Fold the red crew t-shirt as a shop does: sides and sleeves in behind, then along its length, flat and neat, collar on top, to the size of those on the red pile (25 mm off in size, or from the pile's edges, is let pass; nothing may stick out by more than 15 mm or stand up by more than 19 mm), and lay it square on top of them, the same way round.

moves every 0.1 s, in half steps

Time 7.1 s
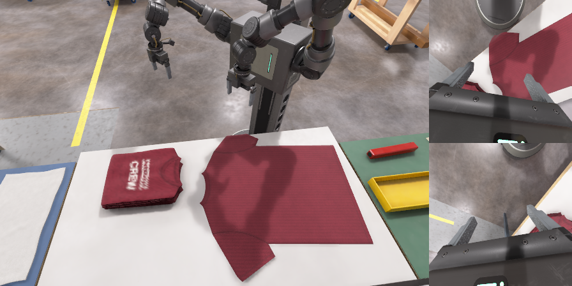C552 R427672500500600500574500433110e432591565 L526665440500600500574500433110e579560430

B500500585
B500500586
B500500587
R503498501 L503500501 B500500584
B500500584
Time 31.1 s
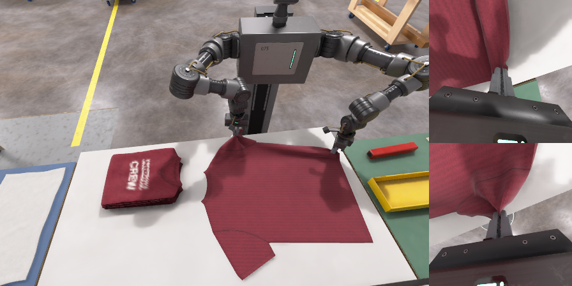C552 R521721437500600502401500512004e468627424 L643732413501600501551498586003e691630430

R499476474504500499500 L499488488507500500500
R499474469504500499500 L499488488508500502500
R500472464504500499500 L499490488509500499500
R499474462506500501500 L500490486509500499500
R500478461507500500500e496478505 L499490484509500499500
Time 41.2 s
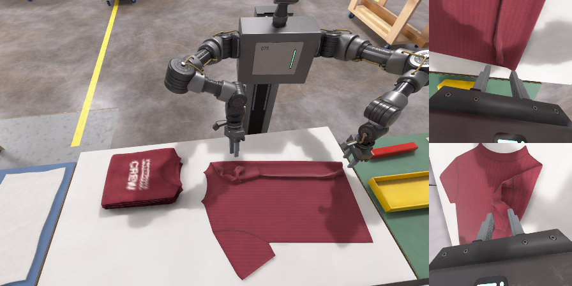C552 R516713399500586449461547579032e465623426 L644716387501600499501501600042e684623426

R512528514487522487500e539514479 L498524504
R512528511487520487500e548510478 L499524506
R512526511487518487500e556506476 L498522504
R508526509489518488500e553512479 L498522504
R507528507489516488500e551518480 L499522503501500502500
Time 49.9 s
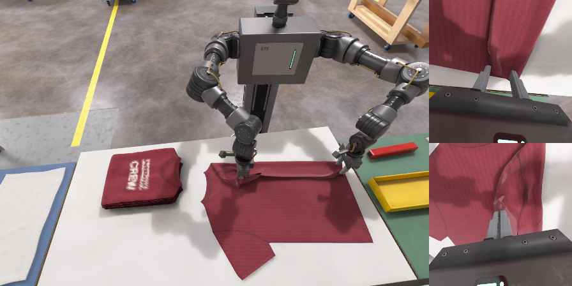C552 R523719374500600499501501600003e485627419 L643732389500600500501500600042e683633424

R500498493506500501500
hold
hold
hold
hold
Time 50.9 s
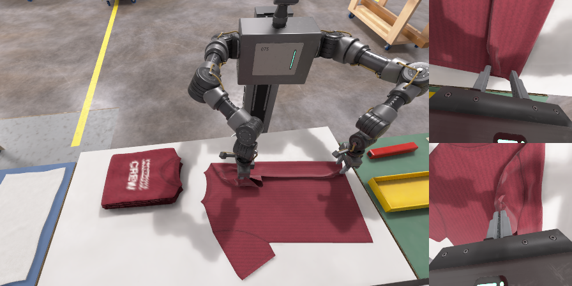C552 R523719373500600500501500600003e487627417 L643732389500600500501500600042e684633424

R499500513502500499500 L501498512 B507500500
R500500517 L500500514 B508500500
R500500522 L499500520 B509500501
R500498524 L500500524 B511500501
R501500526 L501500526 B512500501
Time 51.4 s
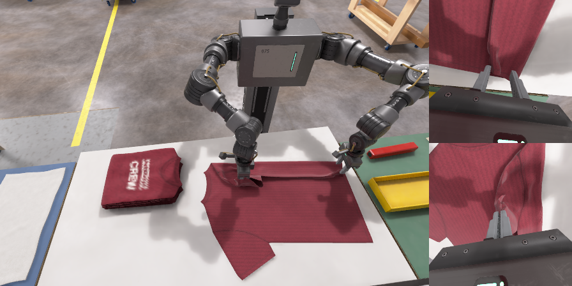C552 R523719373500600501501499600003e483626414 L644732389500600500501500600042e686633421

R501500526 L501500526 B513500500
R500502529e484490506 L501500526 B514500500
R500500532 L499498530 B515500500
R499498534 L498498533 B515500501
R502500535 L501500533 B516500501
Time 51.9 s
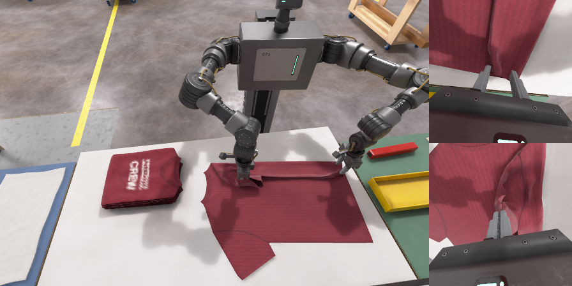C552 R523719373500600501501499600003e479625408 L643732389500600500501500600042e689633416

R500498536 L503500537 B517500501
R500500536 L503500537e507494507 B517500501
R500500539 L500500536 B517500501
R500500539 L499498537 B518500501
R500500539 L500500539502502499500 B518500501
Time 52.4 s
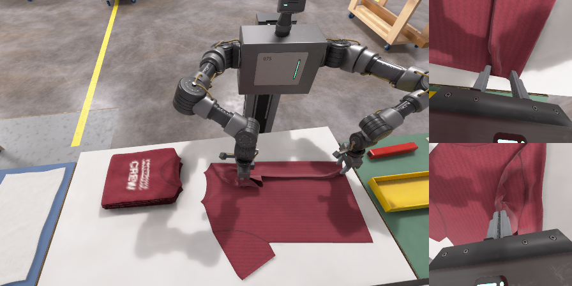C552 R523719373500600500501500600003e475625400 L644732389500600500501500600042e692632409

R501500538500502500500 L500500536 B518500501
R501500538 L500502536 B517500501
R499500537 L500500536 B517500501
R497500538 L500500536 B517500500
R497500536 L499498534 B516500500
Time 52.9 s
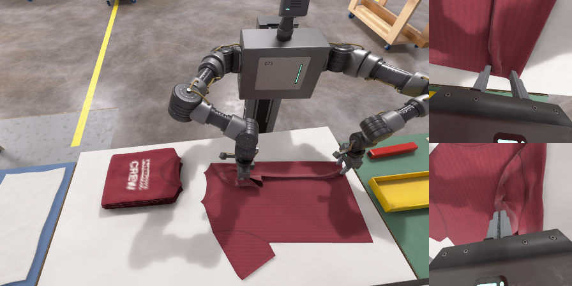C552 R523719373500600500501500600003e471625392 L644732389501600500501500600042e694632402

R499500534 L500500532 B515500500
R501500531 L500500532 B515500501
R501498531 L501500531 B514500501
R502500528 L502500528 B513500501
R500500524 L501500523 B512500501
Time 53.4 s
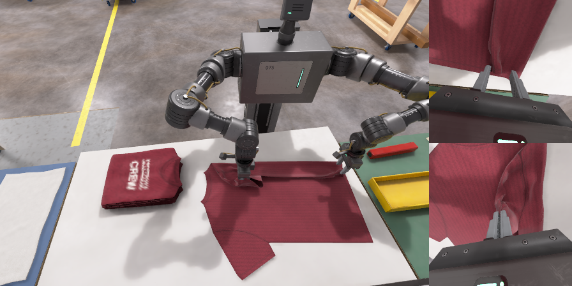C552 R523719373500600500501500600003e469625385 L644732389501600500501500600042e696633396

R500500524 L498500523 B511500500
R497500521 L498500518 B509500500
R498500518e501494502 L498500516 B508500500
R498498516 L498498516 B507500501
R501498512 L499500513 B505500500
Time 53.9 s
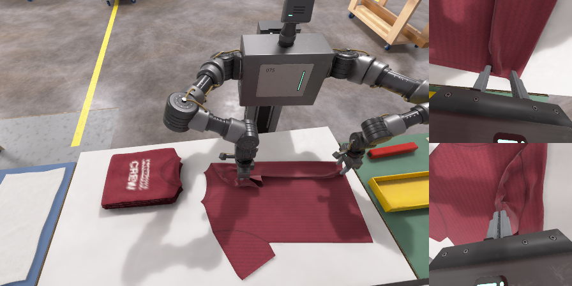C552 R523719372500600500501500600003e469624380 L643732389501600500501500600042e696634392

R501500509 L501500509 B503500500
R500500507 B502500500
L499498503
hold
hold
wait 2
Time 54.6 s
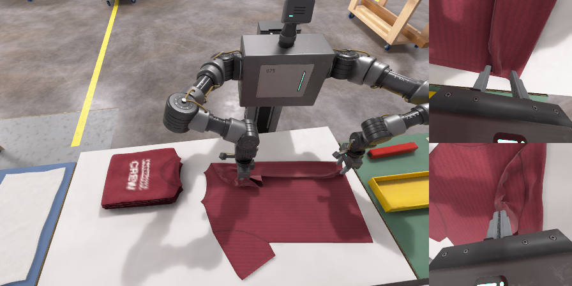C552 R523719373500600500501500600003e468624379 L644732389501600500501500600042e696634391

R501500497503500501500
R499500496504500499500
R499502488509500499500
R499504484512500499500
R499508477517500500500
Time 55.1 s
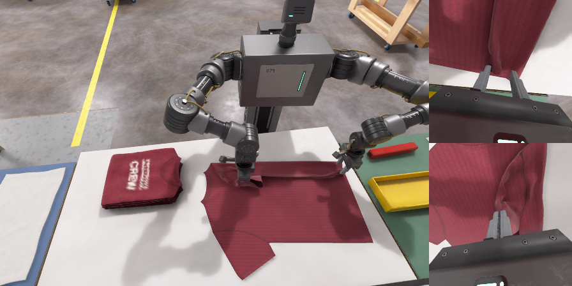C552 R523720370500600507501493600003e469625379 L643732389501600500501500600042e696634391

R499510474520500501500
R501512473522500500500
R501514473522500500500
R499516474521500498500
R499516474521500498500
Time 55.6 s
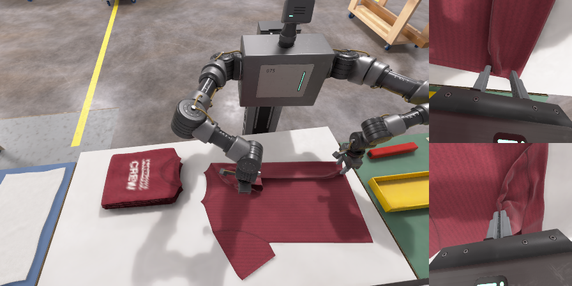C552 R523723364501597524501476597003e475628376 L644732389501600500501500600042e696634391

R500518478519500499500
R498520479520500501500
R499520481520500501500
R498522482517500500500
R500522486517500500500e553518486
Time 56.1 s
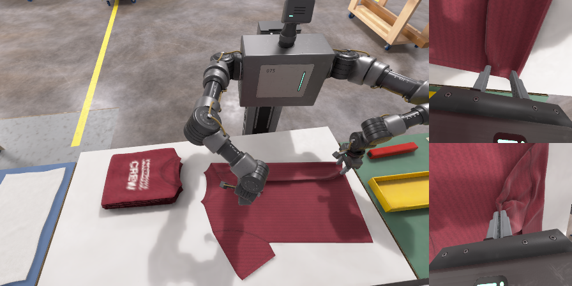C552 R523727359501592539501461592003e485633373 L644732389501600500501500600042e696634391

R500522486514500500500e557516491
R501522487514500500500e559516491
R499524488514500500500e559524491
R498524489513500501500e558528497
R499520491512500499500
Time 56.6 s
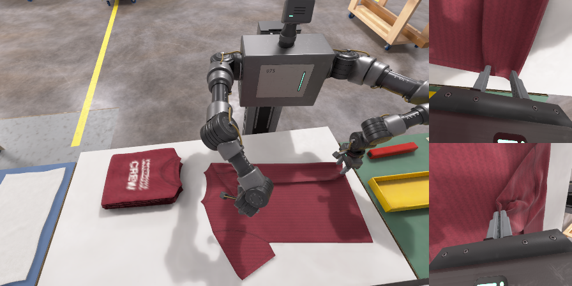C552 R523733356501587550501450587003e499638371 L644732389501600500501500600042e696634391

R500518493509500499500
R499514496
R499510496503500501500
R499506498503500501500
hold
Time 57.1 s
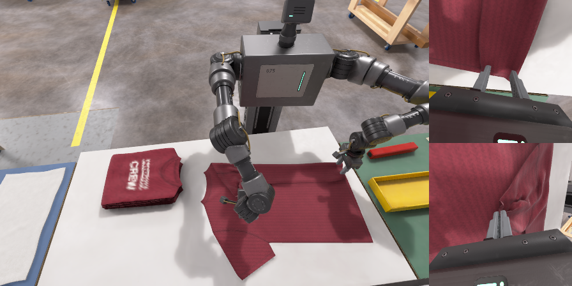C552 R523736355501584554501446584003e507643371 L643732389501600500501500600042e696634391

hold
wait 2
R499500498500500500510
R499500496500500500521 L500498500
R500502490 L500494500
R499502488 L501492497
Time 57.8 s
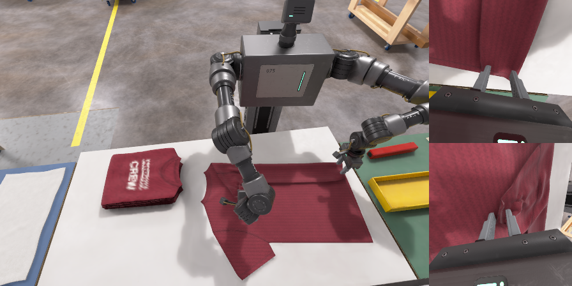C552 R523736354501584554501446584024e509644371 L643731389501600500501500600042e696634391

R499502488 L499490496500498500500
R499500488 L498488494
R500498483490500500500 L497484492500498500500
R500496478483500500500 L497482488500498500500
R498494479483500500500 L496482483500496500500
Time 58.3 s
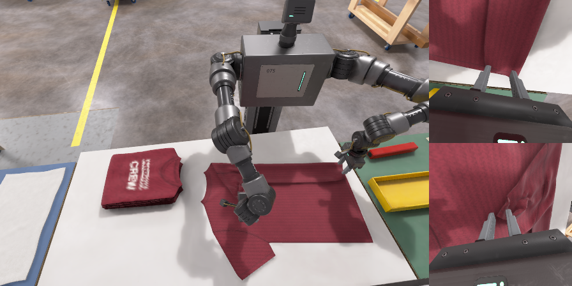C552 R523736350501587549501451587024e508644371 L643728387500600500499500600042e696631392

R498496487491500501500 L494480480500496500500
R499498491494500502500 L494482477500496500500
R500496490494502502500 L494484473500494500500
R499494484491502501500 L492486470500494500500
R497490481488502501503 L490484468498494501500
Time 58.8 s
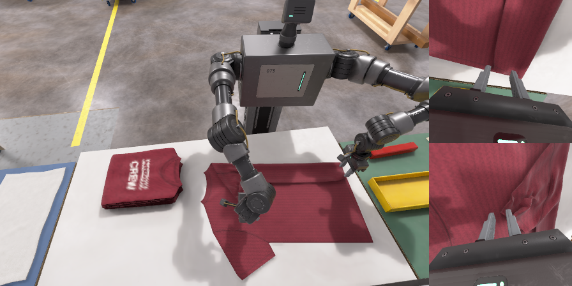C552 R523735347501590543502457590024e505641371 L642724380500600500495500600042e695628391

R494488477487504502500 L491484465498494501500
R492484474485506503500 L490486463500494500500
R491482472483506504500 L489488462500492500500
R490482471482506502500 L488488460500492500500
R485482471484506501500 L488488457500492500500
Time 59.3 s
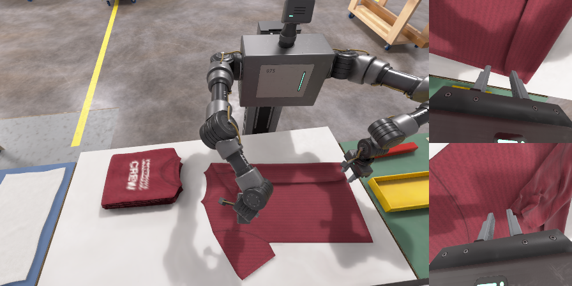C552 R521731340500595531507470595027e499637371 L639721371500600500489500599042e692626389

R485480471484506501503 L487490456500492500500e476486485
R484478470485508503500 L485492452500492500500
R483478471485508503500 L486492451500492500500
R480478470487508502500 L484492451500492500500
R479478469487508502503 L485492450497492499500
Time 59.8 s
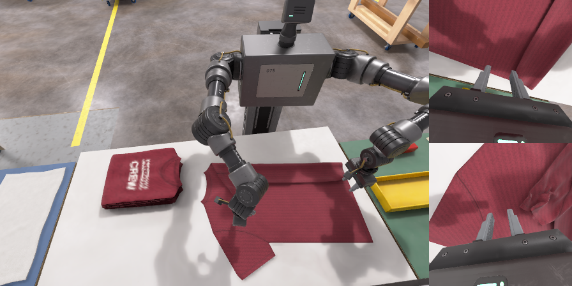C552 R516726333500598519513481597033e493632372 L636719359500600501482499598042e685624385

R477480470487510502500 L483494449497492499500
R474480469487510502500 L483494449500492500500
R475480471488510501500 L483494449500492500500
R473480470489510502503 L481496447500492500500
R473482470489510502500 L481498447498490501500
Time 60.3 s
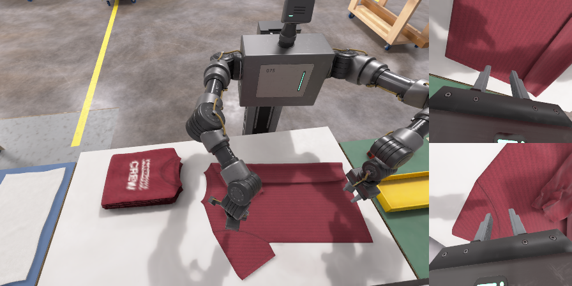C552 R511722326500600510521490597036e488629373 L632718348500600500476500597042e678624380

R470482470489510502500 L480498449498490501500
R467484469491512501500 L481498447500490500500
R465486470493512500500 L480498449499492498500
R464490471493510500500 L480498449499492498500
R464492471493510500503 L480500453498494501500
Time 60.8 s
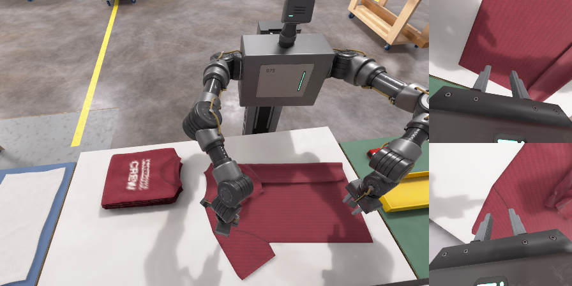C552 R502718318500600502530498595036e486628374 L627717334500600500468500595042e667625375

R466494475496510501500 L482500459500494500500
R470496477498510501500 L485500467500494500500
R476498482498508501500 L487500473
R478500486 L491502480498496501500
R484500491500504500500 L495500486
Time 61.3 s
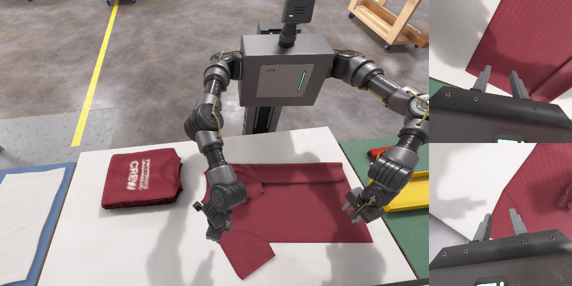C552 R496717313500600500536500593039e487630373 L624718327500600500464500593042e659626373

R489500495 L497500492
hold
L499500498
hold
hold
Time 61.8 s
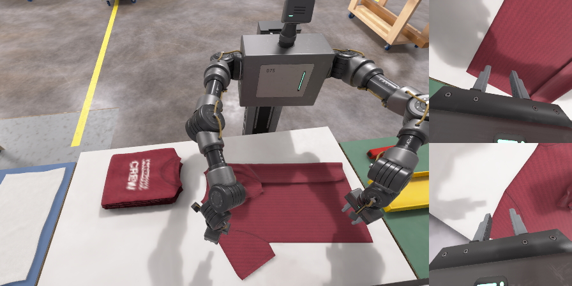C552 R495717313500600501537499593039e488631373 L624717326500600500464500593042e658627372

hold
B504500500
B516500500
B531500500
R500506493500500500500 B541500500
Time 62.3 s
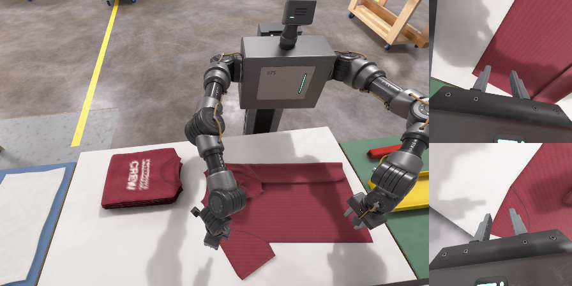C552 R495716306500600500537500593039e488631367 L623717319500600499464500593042e658627366

L500508490502500499500 B540500500
B529500500
B514500502
B503500513
B499500530
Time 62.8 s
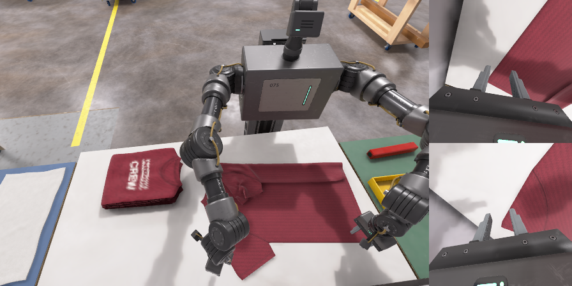C552 R498719290500600501535499594039e486629354 L626718307500600501462499593042e660626356

R506488523 B499500545
L508498512 B499500548
B499500537
B500500518
R489518488 L490510485
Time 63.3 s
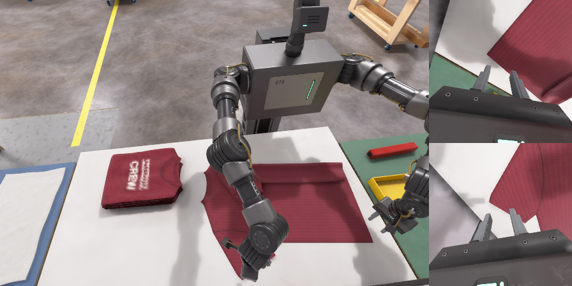C552 R521717286499600500524500597039e504631344 L646718318499600500451500587042e673627368

hold
hold
hold
hold
R501504494
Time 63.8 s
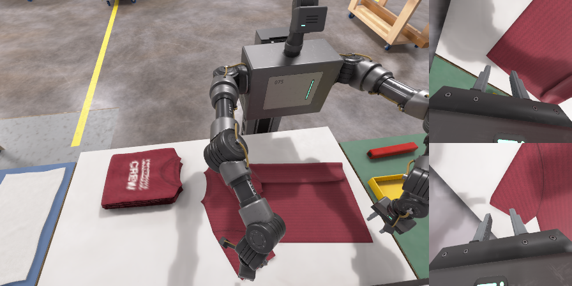C552 R519717286500600500524500597039e503631345 L645717318500600500451500587042e672627368

hold
hold
hold
hold
R502508499 L502508499
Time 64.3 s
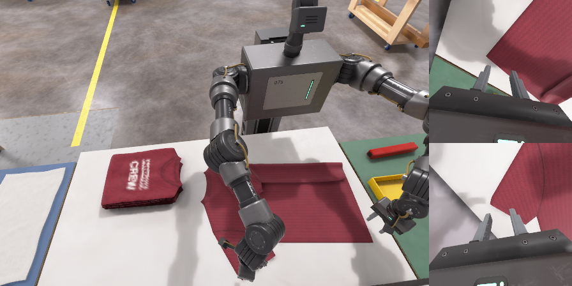C552 R519717286500600500524500597039e503631344 L644717318500600500452500587042e672627368

R499518498 L499516498
R498530501 L499530498
R498538501 L499538498
R501544502 L502546499
R502546499 L501546497
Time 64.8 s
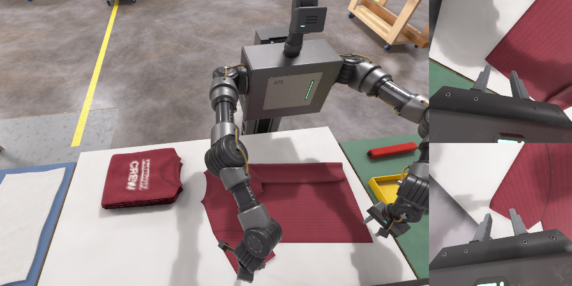C552 R519725286500600500524500597039e504636344 L644725317500600500452500587042e671631367

R501546502 L501548497
R501546502e509542499 L499546498
R498546501 L499546498
R498544501 L499544498
R500534500 L502536499
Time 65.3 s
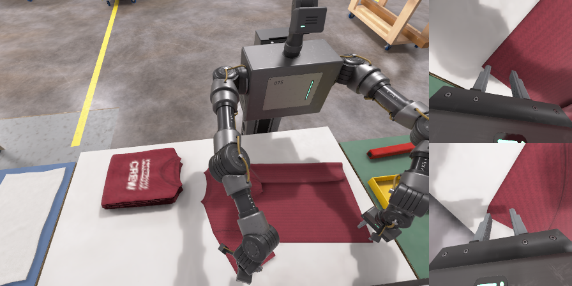C552 R519737286500600500524500597039e506645344 L644737316500600500452500587042e669639366

R501524502 L502524499
R500512500 L501512502
hold
R500500500
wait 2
R500502500 L500502500
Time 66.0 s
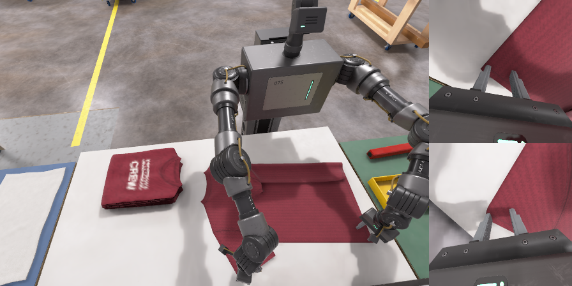C552 R519739286500600500524500597039e507648344 L644739316500600500452500587042e669641365

R500506500 L500506500
R500512500 L500512500
R500514500 L500514500
R500512500 L500512500
R500510500 L500510500
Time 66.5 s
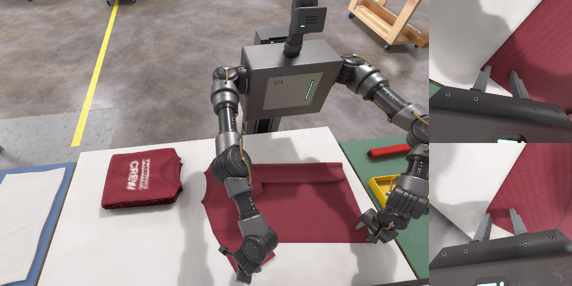C552 R519741286500600500524500597039e508649344 L644741316500600500451500587042e668643365

hold
R500508500
R501508502500500500495 L498508501500500500496
R501508504 L497508502
R501508504502500499490 L496508505500500500490
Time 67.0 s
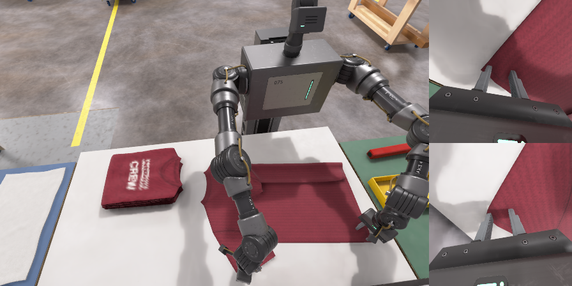C552 R519741287500600499524501597034e507649344 L644741317500600499451501587038e669643365

R501508504 L496508505
R501508504501500502496 L498508504502500499496
R502506506 L497508507
R502506506501500502494 L497506507501500502494
R500508507 L497506507
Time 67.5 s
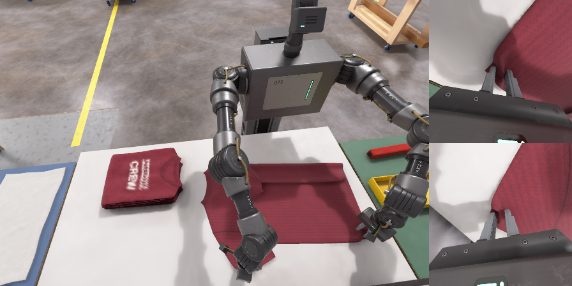C552 R519741288500600500524500597019e506648344 L643741318500600500452500587021e669642366

R500508507502500499495 L499508506500500500495
R500506507 L497508507
R502506506502500499495 L497508507502500499494
R502506506 L496506508
R502508506500500500497 L497508507501500502496
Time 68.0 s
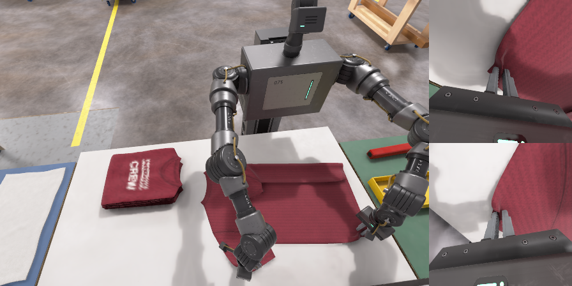C552 R519741289500600500524500597009e504647344 L643741319500600500451500587011e670642366

R503508508 L497508507
R500506507 L497508507
R500506507503500501495 L497506507
R502508506 L497508507
R501508504
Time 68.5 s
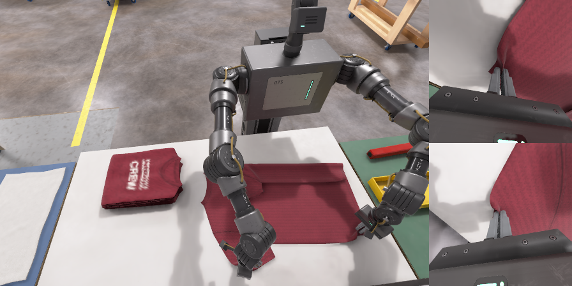C552 R520741290500600500524500597002e502647344 L642741320500600500451500587005e671642366

hold
L499506503
hold
L499508503
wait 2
R499506503 L501506502
R499504503 L500504500
hold
R499502503
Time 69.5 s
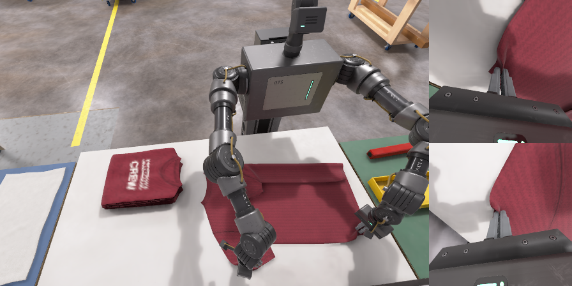C552 R520741290500600500524500597002e502647344 L642741320500600500451500587005e671642366

R499500503 L499502503
R501494504498500501500 L499500503499500498500
R500482507 L499498503497500499500
R501470512497500499500 L501492504
R500456517497502499500 L501488504496500501500
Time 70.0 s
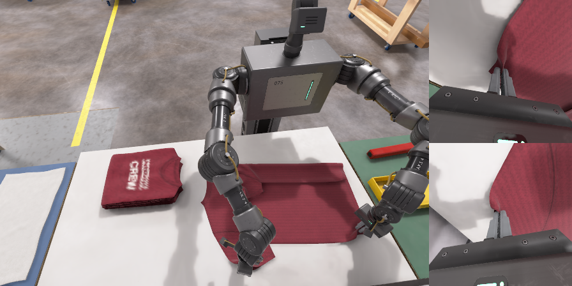C552 R520737292500600499524501597002e498644345 L642740321500600499452501587005e672641367

R501450523494500499500 L499484506493500500495
R502444528494500499500 L500482507493500500500
R500444532496500501500 L500482510493500500500
R501444533494500502500 L501484509494500502500
R501448538494500502500 L500484510493500500500
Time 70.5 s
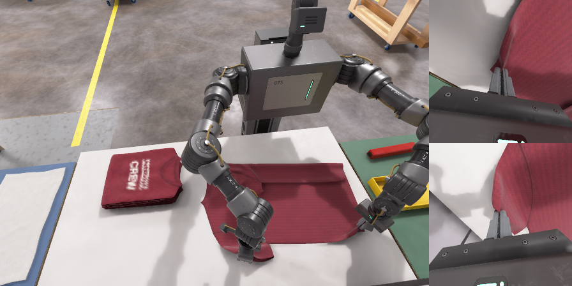C552 R520724299499600493524507597002e485634347 L642736323500600493452506587003e677639369

R502448542493500500500 L502484511493500500500
R501448545494500499500e455460519 L501484512493500500500
R501452548494500499500e462458519 L499486513493500500500
R502454549496500501500e469454518 L499486513493500500500
R501458552496500501500e470454520 L500490514493500500500
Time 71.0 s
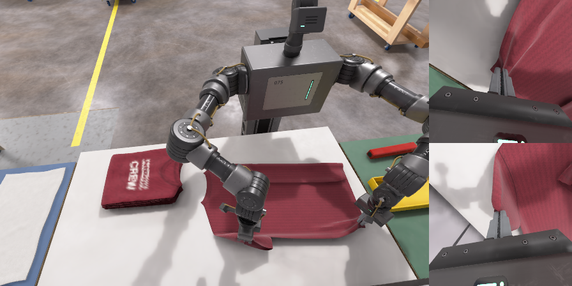C552 R520713309500599488524511596002e475624351 L642733325500599487452511587003e682636371

R501460552493500500500e475458520 L502488513493500500500
R500466553493500500500 L503490515493500500500
R503468554493500500500 L501490516491500501500
R501472555494500499500e481468518 L500492517491500501500
R501478555496500501500e490460517 L500494514493500500500
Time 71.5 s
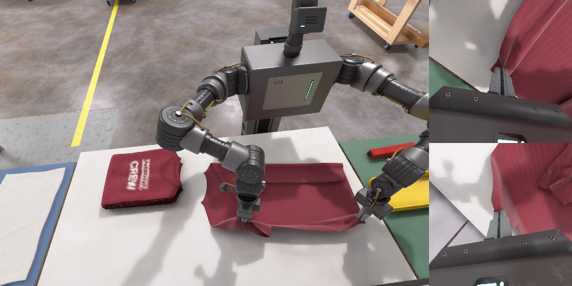C552 R521705322500598482524517596002e468616356 L642730329499598480452517586003e687635374

R502484549496500501500e495468513 L500496514494500499500
R502490542 L501498512494500499500
R500494529498500501500 L501498509
R500496517
L501500502498500501500
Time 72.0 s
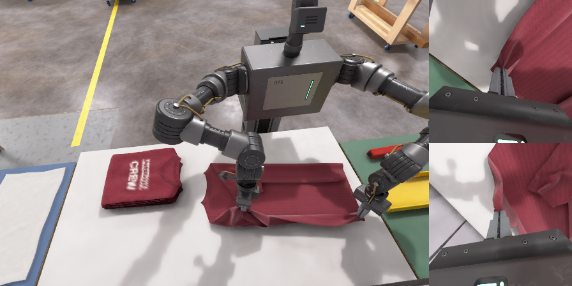C552 R521702330499598480524520595002e467611358 L642729331500597477452520585003e689634376

R502500503
hold
hold
hold
hold
hold
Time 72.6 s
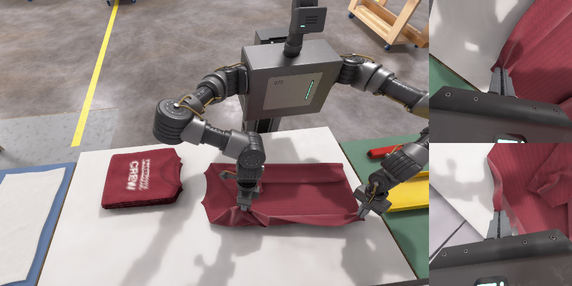C552 R521702331499598480524520595002e467611358 L642729331499597476451520585003e689634376

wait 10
R502500499
R503500493 L503500498 B498500498
R507500488499498498500 L507500493500498500500 B495500495
R508498483 L508498487 B493500492
R508498480 L509498484 B491500490
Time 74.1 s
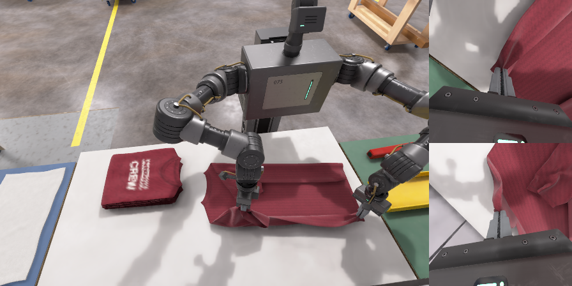C552 R520702331500598480524520595002e466612360 L642730331499597477452520585003e688635376

R513498472498498501500 L512498482499498498500 B488500488
R518500466498496501500 L518500480499496498500 B486500486
R523498463 L523498480500496500500 B485500484
R526500460500496500500 L527498482500494500500 B485500484
R529500457500494500500 L530500480500494500500 B484500484
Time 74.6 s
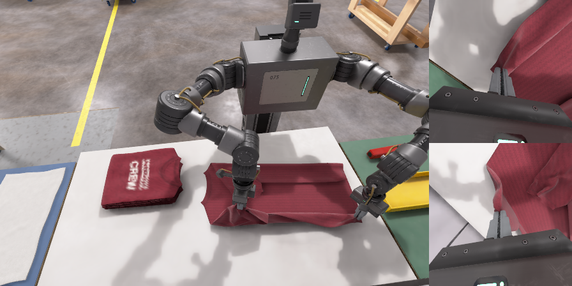C552 R517702332499598479527520594002e466612369 L638729329499597477454520586003e684635378

R530500455500492500500 L533500480500494500500 B484500484
R531498457e539498483 L534500482500494500500 B484500484
R532500459500494500500e542496484 L533500485499494498500 B485500485
R532500462497494499500 L531500489497494499500 B487500486
R530500465498494501500 L532500490500494500500 B489500488
